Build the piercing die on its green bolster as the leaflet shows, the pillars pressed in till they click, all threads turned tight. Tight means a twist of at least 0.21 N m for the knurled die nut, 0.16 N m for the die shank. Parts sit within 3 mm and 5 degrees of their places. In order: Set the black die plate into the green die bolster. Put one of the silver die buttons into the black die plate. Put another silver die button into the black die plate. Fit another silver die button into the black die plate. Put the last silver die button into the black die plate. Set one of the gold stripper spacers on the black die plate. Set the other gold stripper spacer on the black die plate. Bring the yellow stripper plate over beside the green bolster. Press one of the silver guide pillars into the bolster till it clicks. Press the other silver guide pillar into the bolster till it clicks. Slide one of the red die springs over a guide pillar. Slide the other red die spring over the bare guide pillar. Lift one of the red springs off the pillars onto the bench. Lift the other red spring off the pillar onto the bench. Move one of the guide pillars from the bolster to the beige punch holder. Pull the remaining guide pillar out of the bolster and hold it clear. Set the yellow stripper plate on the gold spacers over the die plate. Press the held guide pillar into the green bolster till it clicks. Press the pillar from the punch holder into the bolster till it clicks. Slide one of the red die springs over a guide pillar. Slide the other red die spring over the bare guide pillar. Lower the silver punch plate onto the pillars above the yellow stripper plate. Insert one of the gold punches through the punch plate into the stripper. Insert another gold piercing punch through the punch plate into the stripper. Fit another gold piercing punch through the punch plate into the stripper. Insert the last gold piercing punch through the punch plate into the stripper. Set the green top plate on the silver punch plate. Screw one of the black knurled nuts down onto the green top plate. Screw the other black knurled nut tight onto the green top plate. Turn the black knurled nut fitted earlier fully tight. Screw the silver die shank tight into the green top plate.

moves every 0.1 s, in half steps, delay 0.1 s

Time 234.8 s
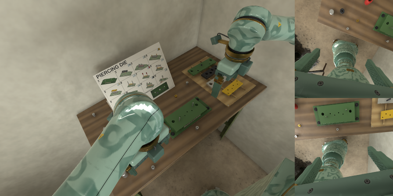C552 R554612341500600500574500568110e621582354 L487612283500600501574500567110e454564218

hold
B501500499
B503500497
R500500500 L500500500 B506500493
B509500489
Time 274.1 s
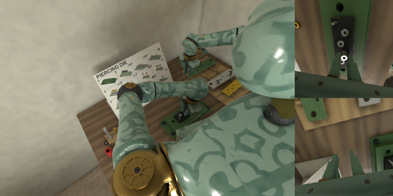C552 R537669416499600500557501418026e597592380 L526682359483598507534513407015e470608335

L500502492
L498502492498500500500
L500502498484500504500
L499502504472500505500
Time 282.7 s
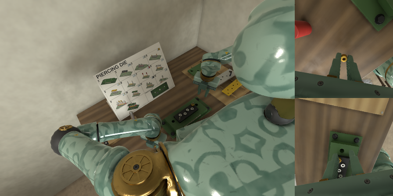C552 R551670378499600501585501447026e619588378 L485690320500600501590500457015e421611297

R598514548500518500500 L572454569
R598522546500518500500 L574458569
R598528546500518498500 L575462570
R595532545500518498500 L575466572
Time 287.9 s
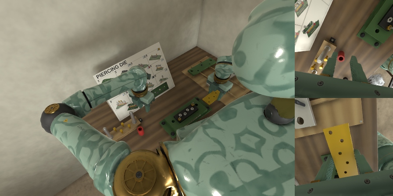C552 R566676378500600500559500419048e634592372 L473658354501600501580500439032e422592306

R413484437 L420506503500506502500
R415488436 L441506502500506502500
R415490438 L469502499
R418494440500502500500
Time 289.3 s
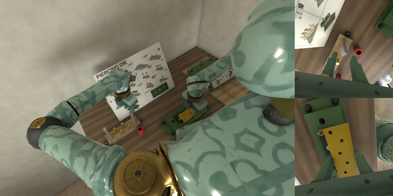C552 R534675355500600501557500418048e598598379 L457659355500600501576501435032e416593295

hold
hold
hold
R481514525500500502500
R464528548
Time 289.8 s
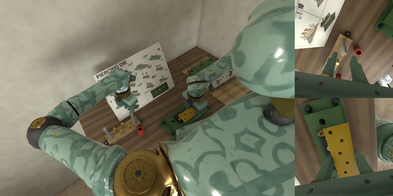C552 R534676355500600501557500418048e598598379 L457659355500600501576501435032e416593296

R472524538
R489512513
R500508498
R501508498
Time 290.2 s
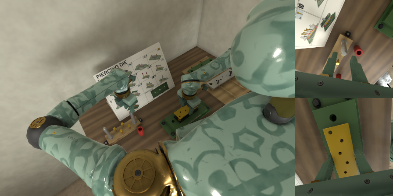C552 R529681362500600500557501418048e595601378 L457659355500600501576501435032e416593296

hold
hold
hold
hold
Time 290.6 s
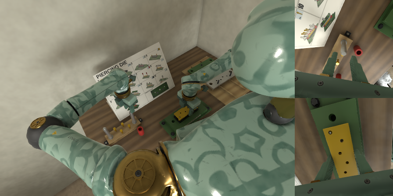C552 R529682362500600501557501418048e595602378 L457659355500600501576501435032e416593296

hold
R500504500
R500510500
R501510498
R501504498
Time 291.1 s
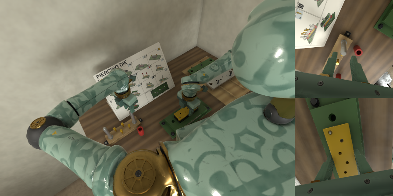C552 R529683362500600501557501418048e595603378 L457659355500600501576501435032e416593296

R500500500
hold
hold
R500500498500500500510 L500514500
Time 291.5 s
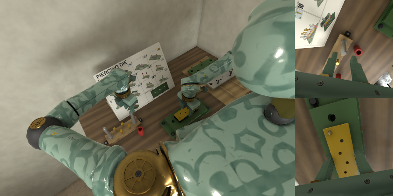C552 R529684362500600501557501418048e595603378 L457659355500600501576501435032e416593295

R502494500 L500534502
R505472503 L500556502
R515448513 L500570500
R540442538500502500500 L501576498
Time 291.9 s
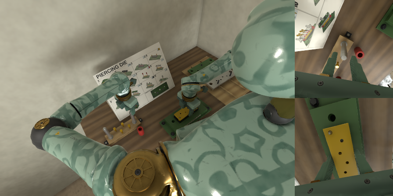C552 R529684362500600501557501418048e595602378 L457664355500600501576500436032e417597296

R566450560 L502574500
R577468572 L502556500
R580484575500502500514 L500534500
R580494577 L500516498
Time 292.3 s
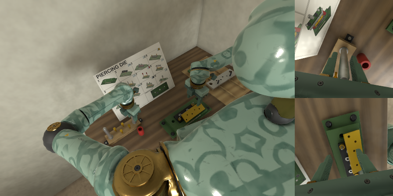C552 R541673373499600501557501418058e609593379 L457681355500600500576500435032e419605297

R580502575 L501504498500500500468
R582506575500502500500 L502498500
R582510577 L500496500
R582514577
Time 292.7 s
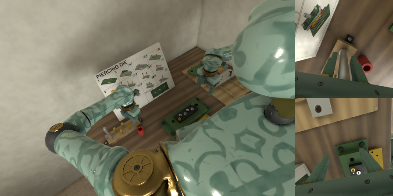C552 R558673389499600500555501417072e625591376 L457683355500600500576500435032e420606297

R580516575500502498500 L500494498
R580520575 L500476500
R578522574502502500500 L502450500
R579526573 L512420499500506500500
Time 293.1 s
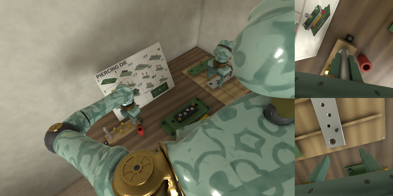C552 R576676406499600499554500416072e633591373 L457681355500600500576500435017e419605297

R576528568 L528404497500510500500
R561530555500502500500 L557414497500512500500
R540530540 L583440496500514500500
R520518522 L602472496500514500500
